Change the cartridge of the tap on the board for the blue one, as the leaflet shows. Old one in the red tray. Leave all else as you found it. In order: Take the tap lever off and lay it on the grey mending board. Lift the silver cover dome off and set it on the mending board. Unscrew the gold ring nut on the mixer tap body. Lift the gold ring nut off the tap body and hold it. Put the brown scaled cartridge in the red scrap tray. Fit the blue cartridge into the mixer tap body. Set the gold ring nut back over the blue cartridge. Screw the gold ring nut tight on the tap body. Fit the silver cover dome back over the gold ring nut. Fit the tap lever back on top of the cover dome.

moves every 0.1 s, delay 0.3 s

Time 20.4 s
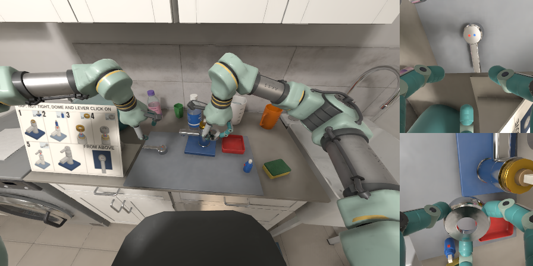C542 R512587343493598521568490573047t500469645i528516646m472515646e582550319 L444586352500594533522532408059t500538646i532481647m468482647e384526297 E499542

R513552463482500493500 L568487511500502495500
R510552470482500493500 L569487511500502495500
R506550479486500495500 L570487511501502495500
R504546487e500534492 L570486511502502495500
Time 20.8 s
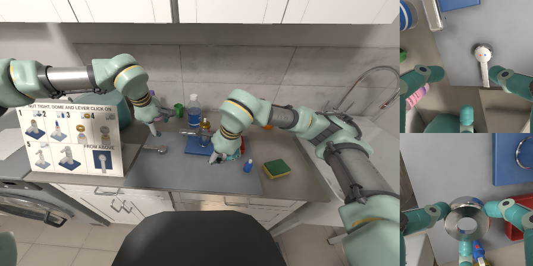C542 R517601327494598518568491573047t500469645i528516646m472515646e588562317 L459584355504594534522532408059t500538646i532481647m468482647e393525304 E499542

R502537493 L568486510502502494500
R501527497t500527487i464481479m537481478 L566487510
R500516498t500513495i482490493m518491493 L556489508501501495500
Rt500499500i500500501m500500501 L544491506
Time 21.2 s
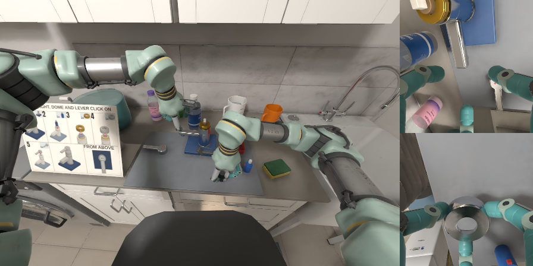C542 R520617318500600501568499573047t500469645i528516646m472515646e588572315 L480580358509594534522531407059t500538646i532481647m468482647e409523312 E499542

Rt500498500i501501500m499500500 L527494503501501497500
Rt500497500i502501500m498501500 L514496501
Rt500497500i502501499m497502499
Rt500493501i505503500m494504500
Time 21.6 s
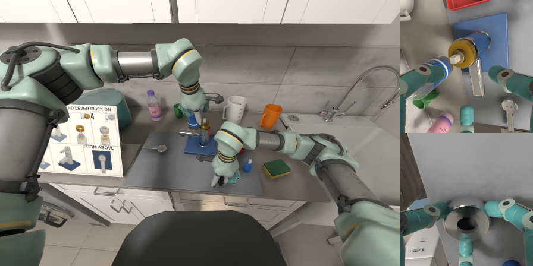C542 R520625318500600500568500573049t500468645i529516646m471516646e588577313 L498577361514593534522531407059t500538646i532481647m468482647e423523317 E499542

Ri505503500
hold
hold
hold
